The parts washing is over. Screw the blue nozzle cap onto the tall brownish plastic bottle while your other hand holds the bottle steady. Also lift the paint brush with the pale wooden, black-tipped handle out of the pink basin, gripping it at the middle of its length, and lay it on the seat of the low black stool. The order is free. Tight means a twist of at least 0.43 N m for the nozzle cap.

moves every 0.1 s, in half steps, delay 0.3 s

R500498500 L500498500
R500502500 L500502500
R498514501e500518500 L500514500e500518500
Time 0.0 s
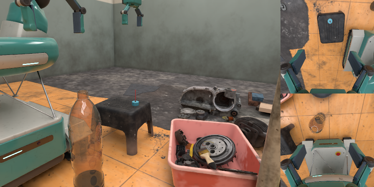C516 R455495356500600500444500417096e396396349 L489483477500600500444500417096e431383480

R498532501e498534501 L498532501e498536501
R500544500e500546500 L498544501e500546500
R500550500e504548500 L500550500e504546500
R500548500e504546498 L500548500e504546500
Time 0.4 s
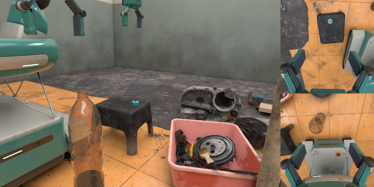C516 R455499356500600500444500417096e396400349 L489487477500600500444500417096e431386480

R500544500e502544499 L500544500e503544501
R500538500e500542500 L498540501e500542500
R500538500e500542500 L498540501e500542500
R500534500e498540501 L500534500e497540499
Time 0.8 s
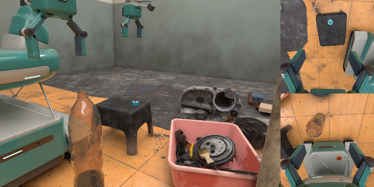C516 R455510356500600500444500417096e397410349 L489497477500600500444500417096e432396480

R500522500e494534502 L500522500e493536499
hold
hold
hold
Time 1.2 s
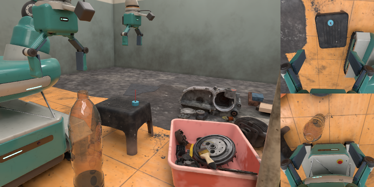C516 R455517355500600500444500417096e396419349 L489505477500600500444500417096e431405480

hold
hold
L501514502497506497466
L501530502491512493500
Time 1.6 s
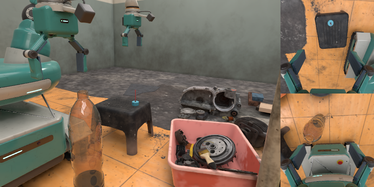C516 R455517355500600500444500417096e396419349 L489505477500600500444500417096e431405480

L499548503485518489500
L499558503481524486500
L501568502479528487500
L501568502479528485500
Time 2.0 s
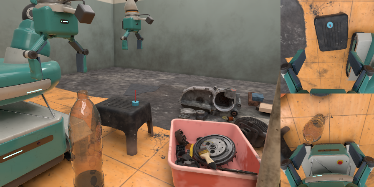C516 R455517355500600500444500417096e396419349 L489511477504600494437498422089e432406481

L499568503479528485500
L500566504481528484500
L500568504481528484500
L499568503480528482500
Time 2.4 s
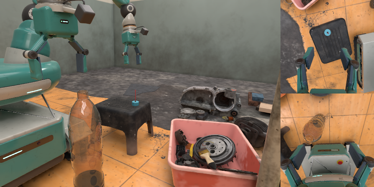C516 R455517355500600500444500417096e396419349 L489526477511597476422494437062e439413487

L499568503480528482500
L501566502481528484500
L501558502481526486500
L499548503484522487500
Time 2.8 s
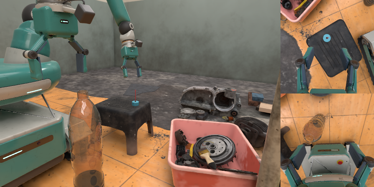C516 R455517355500600500444500417096e396419349 L489542478516590460411495455062e448425495

L499536503487516490500
L500526500491512493500
L500512500
hold
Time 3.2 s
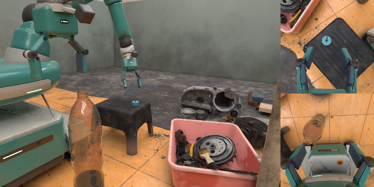C516 R455517356500600500444500417096e396419349 L489553479516583446405499470062e454438502

hold
hold
hold
hold
L500496500
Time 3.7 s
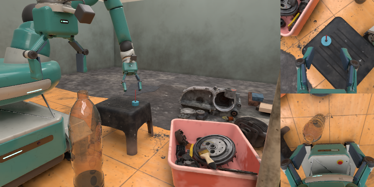C516 R455517355500600500444500417096e396419349 L489555479516582445404500473062e454440503

hold
L500496500
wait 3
L505514487500500500494
L509532475
L512546465
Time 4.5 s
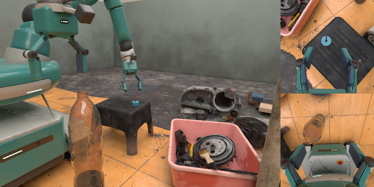C516 R455517355500600500444500417096e396419349 L489555479516582445404500473062e454440503

L512548465500500500490
L509542470
L507528480
L503512490
